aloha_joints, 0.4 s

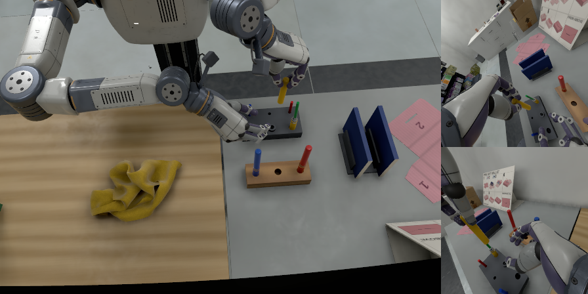R joints 88 9 -88 100 -123 39 -80, 455 249 125, -30 70 -64, 92 40 0, 34, tips 15 22 124, 24 71 125, 6 71 125, -10 40 66, -21 39 60. L joints -25 142 41 113 114 -107 145, 424 304 231, 0 -1 -100, 14 -99 1, 5, tips 15 -37 124, 24 -56 125, 5 -58 125, -11 -43 56, -22 -42 51. Torso joints 620. Base. Camera 901 167 868, -46 -1 -89, 5 100 -4
[-0.433, 2.483, 0.723, 1.965, 1.984, -1.871, 2.528, 0.05, 0.015, -0.037, 0.124, 0.024, -0.056, 0.125, 0.005, -0.058, 0.125, -0.011, -0.043, 0.056, -0.022, -0.042, 0.051, 1.533, 0.156, -1.533, 1.748, -2.139, 0.687, -1.401, 0.35, 0.015, 0.022, 0.124, 0.024, 0.071, 0.125, 0.006, 0.071, 0.125, -0.010, 0.040, 0.066, -0.021, 0.039, 0.060, 0.620, 0.000, 0.000, 0.000]

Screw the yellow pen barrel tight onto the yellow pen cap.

[-0.434, 2.486, 0.596, 1.838, 2.088, -1.934, 2.715, 0.00, 0.017, -0.052, 0.119, 0.022, -0.049, 0.123, 0.006, -0.049, 0.121, -0.010, -0.043, 0.056, -0.022, -0.042, 0.051, 1.445, -0.022, -1.562, 1.615, -2.300, 0.693, -1.319, 0.35, 0.015, 0.022, 0.124, 0.023, 0.072, 0.125, 0.006, 0.070, 0.125, -0.010, 0.040, 0.065, -0.021, 0.039, 0.060, 0.620, 0.000, 0.000, 0.000]
